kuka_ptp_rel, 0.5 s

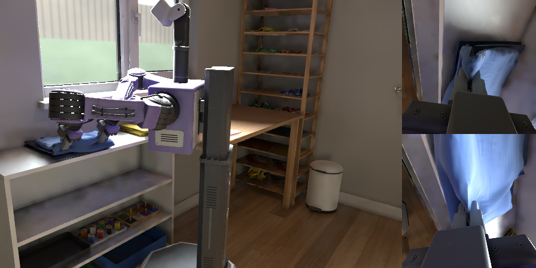R joints 102 14 76 120 -70 -125 85, 421 -25 834, 55 -28 -78, 70 -35 62, 9. L joints 108 56 66 127 -102 -60 161, 507 119 838, 54 -28 -79, 70 -36 61, 11. Torso joints 613. Base. Camera -284 1275 1243, 18 -95 -25, -98 -19 3

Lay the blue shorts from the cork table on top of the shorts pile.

R: PTP_REL {A1 2.74, A2 4.71, A3 5.96, A4 -0.94, A5 6.63, A6 -0.48, A7 -6.80}
R: GRIP(4.7)
L: PTP_REL {A1 5.47, A2 -4.00, A3 2.32, A4 -4.78, A5 14.64, A6 -5.21, A7 -4.26}
L: GRIP(5.4)
